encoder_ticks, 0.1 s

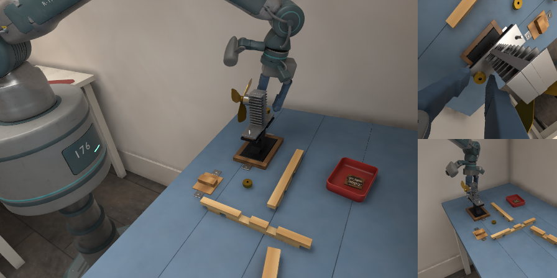R joints -18 63 61 4 70 -86, 654 215 934, -24 -1 -97, -95 -20 24, 34. Torso joints 278. Base. Camera 733 -509 1340, -28 77 -58, 96 25 -12
1847,2765,2738,2092,2841,1072,34,278,0,0,2048

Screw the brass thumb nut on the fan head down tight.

1830,2771,2726,2027,2854,800,34,278,0,0,2048
